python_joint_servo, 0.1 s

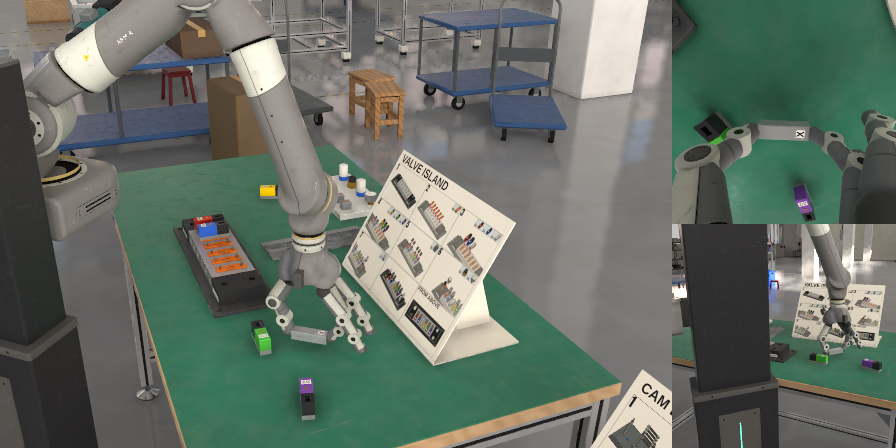R joints 66 47 -14 112 20 28 -22, 162 -480 43, 0 0 -100, 8 -100 0, 63, tips 0 -44 175, 30 107 170, 0 42 177, -30 106 171. Torso joints 865. Base. Camera -910 -951 809, 84 33 -42, 37 -93 0
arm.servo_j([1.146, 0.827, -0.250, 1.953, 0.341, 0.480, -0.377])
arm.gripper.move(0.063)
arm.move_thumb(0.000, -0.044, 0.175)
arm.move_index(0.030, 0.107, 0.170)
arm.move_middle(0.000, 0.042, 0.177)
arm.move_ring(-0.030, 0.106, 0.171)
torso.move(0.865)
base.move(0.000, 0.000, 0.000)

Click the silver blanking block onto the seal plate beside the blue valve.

arm.servo_j([1.143, 0.775, -0.208, 2.000, 0.251, 0.469, -0.506])
arm.gripper.move(0.048)
arm.move_thumb(0.000, -0.012, 0.167)
arm.move_index(0.030, 0.099, 0.175)
arm.move_middle(0.000, -0.007, 0.159)
arm.move_ring(-0.030, 0.100, 0.174)
